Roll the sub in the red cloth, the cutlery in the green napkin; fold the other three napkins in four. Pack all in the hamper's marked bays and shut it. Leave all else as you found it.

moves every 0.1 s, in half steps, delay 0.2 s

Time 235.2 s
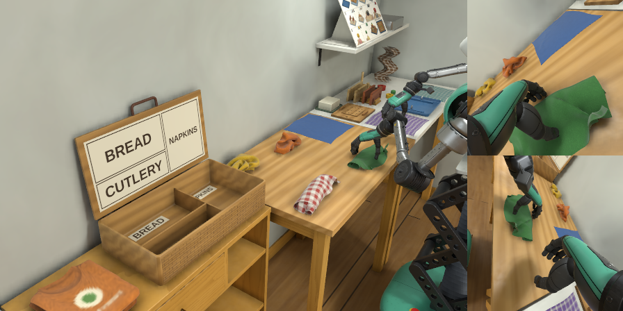C528 R680704721500600500403500476045t515516624i521577625m504577625r487577622l472579609e781633715 L637724678498600501581502441075t515499624i521408625m504409625r487408622l473407608e648694579

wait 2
Lt500494500i500505500m500505500r500505500l500505501
hold
Li500504500m500505500r500505500l500505501
Lt500494500i500505500m500505500r500505500l499500499
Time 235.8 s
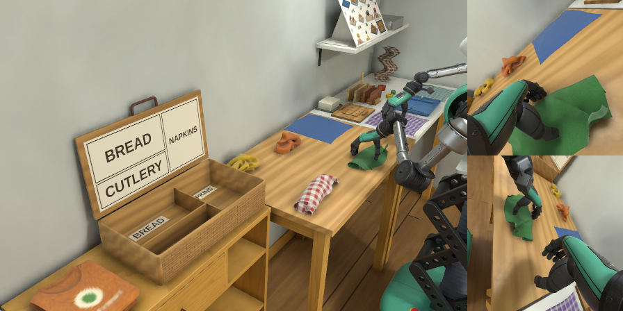C528 R680704721500600500403500476045t515516624i521577625m504577625r487577622l472579609e781633715 L637724678499600500581501441071t515497624i521411625m504411625r488411622l473412609e648694579

Lt500494500m500505500r500505500l499498499
Lt500494500i500505500m500505500r500505500l499497498
Lt500494500i500505500m500505500r500505500l499497498
Lt500494500i500505500m500505500r500505500l499497498
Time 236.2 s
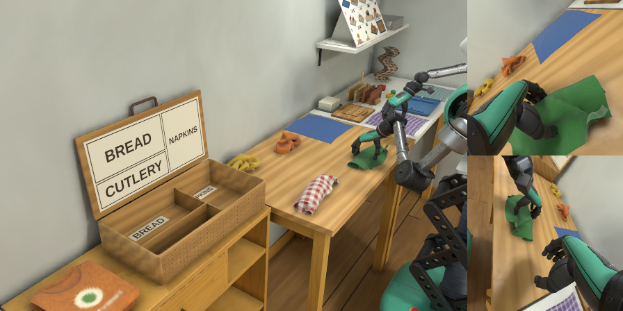C528 R680704720500600500403500476045t515516624i521577625m504577625r487577622l472579609e781633715 L637724678499600500581501441060t515493624i521417625m504418625r488417622l473417611e648694579

Lt500494500i500505500m500505500r500505500l499492498
Lt501494500i500505500m500505500r500505500
Li500505500m500505500r500505500
Lt501495500i500505500m500505500r500505500
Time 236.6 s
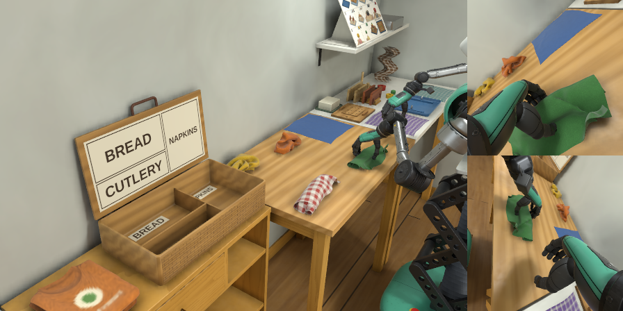C528 R680704720500600500403500476045t515516624i521577625m504577625r487577622l472579609e781633715 L637724678499600501581501441048t514487624i521424626m504425625r488424622l473412610e648694579

Lt500495500i500505500m500505500r500505500
Lt500495500i500505500m500505500r500505500
Lt500495500i500506500m500505500r500505500
Li500506500m500505500r500505500
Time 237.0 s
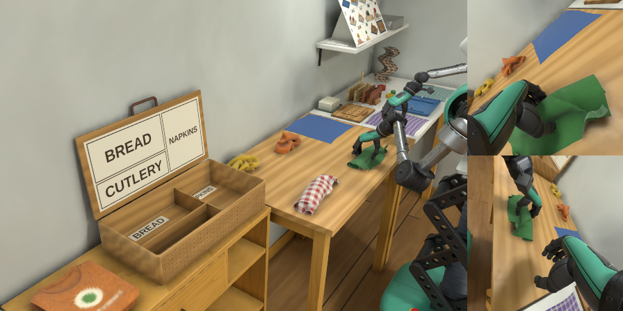C528 R680704720500600500403500476045t515516624i521577625m504577625r487577622l472579609e781633715 L637724678499600501581502441037t515484624i521431626m504431625r488430622l472410609e648694579

Lt500496500i500506500m500505500r500505500
Lt500496500i500506500m500505500r500505500
Lt500495500i500506500m500505500r500506500
Li500506500m500505500r500506500
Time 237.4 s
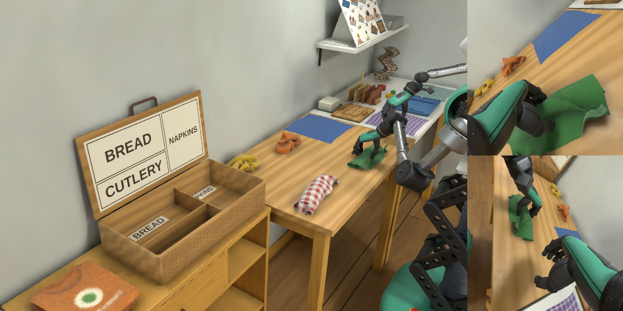C528 R680704720500600500403500476045t515516624i521577625m504577625r487577622l472579609e781633715 L637724678499600501581502441029t515481624i521437626m504437625r488435622l472410609e648694579

Lt500495500i500507499m500505500r500506500
Lt501494500i500507499m500505500r500506499
Li500506500m500505500r500507499
Lt500494500i500505500m500505500r500506500
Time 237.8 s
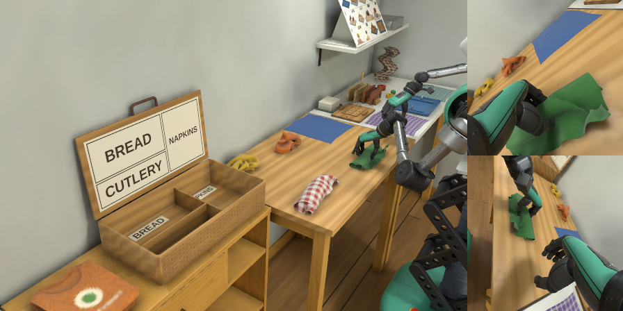C528 R680703720500600500403500476045t515516624i521577625m504577625r487577622l472579609e781633715 L637724678499600501581502441020t514479624i521445625m504443625r488442622l472410609e648694579

Lt500493500i500506499m500505500r500505500
Lt500493500m500506500r500506500
Lt500492500
Lt501491498i500504499m501502499r500504499
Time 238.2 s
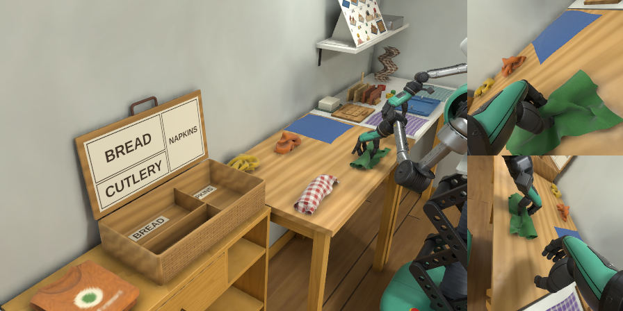C528 R680703720500600500403500476045t515516624i521577625m504577625r487577622l472579609e781633715 L637724678499600501581502441010t514475625i521450625m504449626r488449622l472410609e648694579

Lt502482495i499509496m501504497
Lt503474492i498514494m501507496l500501500
Lt503473491
hold
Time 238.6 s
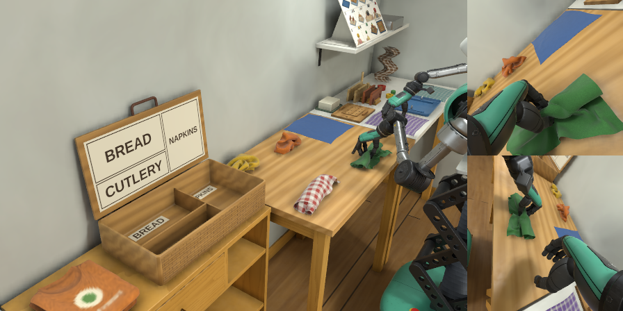C528 R680704720500600500403500476045t515516624i521577625m504577625r487577622l472579609e781633715 L637724678498600501581502441007t515475625i521452625m504453625r487452622l472410609e648694579

Ll501502500
hold
hold
Ll500501500
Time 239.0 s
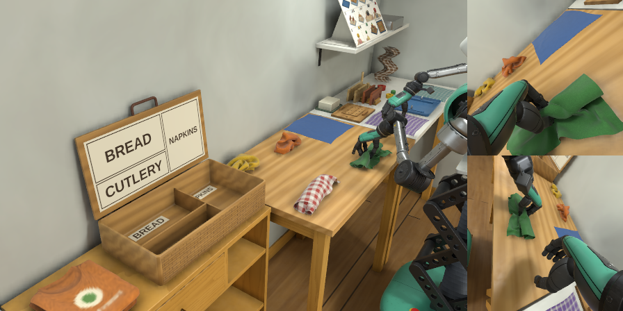C528 R680703720500600500403500476045t515516624i521577625m504577625r487577622l472579609e781633715 L637724678498600501581502441006t515474625i521452625m504453625r487452622l473415609e648694579

hold
Ll500501500
Ll500501500
hold
Ll500501500
hold
Ll500501500
hold
Ll500501500
hold
hold
Ll500501500
hold
hold
Ll500501500
hold
hold
Ll500501500
hold
hold
Ll500501500
hold
hold
Ll500501500
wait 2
L498494500l500501500
L498486500
L500478500t503473492
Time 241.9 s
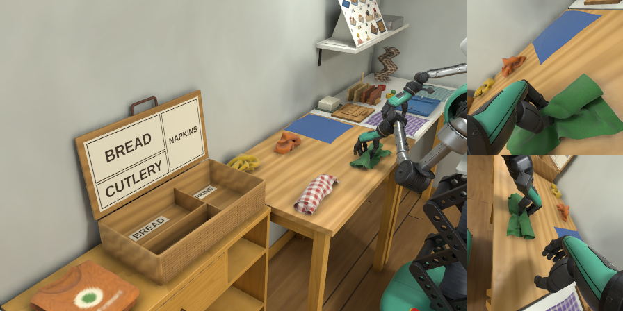C528 R680704720500600500403500476045t515516624i521577625m504577625r487577622l472579609e781633715 L637724678498600500581502441006t515474625i521452625m504453625r487452622l473421609e648694579

L500476500l500501500
L500474500m500506497
L500474500l500501500
L500476500l500501500
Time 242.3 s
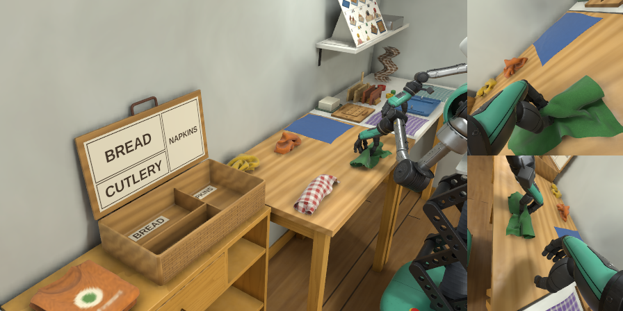C528 R680704721500600500403500476045t515516624i521577625m504577625r487577622l472579609e781633715 L637720678498600501581502441006t515474625i521452625m504453625r487452622l472422609e647693580

L500478500t503472491
Ll500501500
Ll500501500
L500498498l500501500
